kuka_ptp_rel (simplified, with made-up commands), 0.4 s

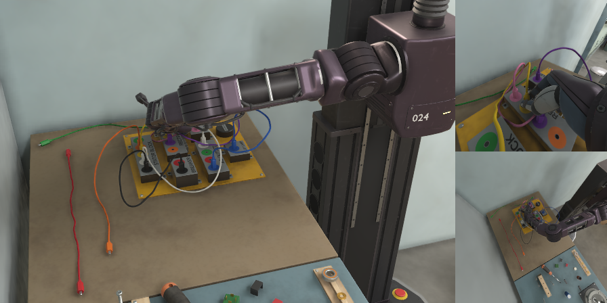R joints 154 93 59 82 20 28 -41, -326 -476 43, -56 -22 -79, -40 92 2, 0, tips 17 31 104, 13 49 107, 6 38 53, -8 36 47, -19 35 42. Torso joints 639. Base. Camera 978 -711 829, -80 25 -55, 30 95 -1

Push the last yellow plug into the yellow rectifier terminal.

PTP_REL {A1 0.11, A2 -0.46, A3 0.04, A4 0.65, A5 -0.29, A6 -0.30, A7 0.07}
SET_thumb({thumb_x -0.9, thumb_y -2.3, thumb_z 2.1})
SET_index({index_x -1.2, index_y 3.0, index_z 3.0})
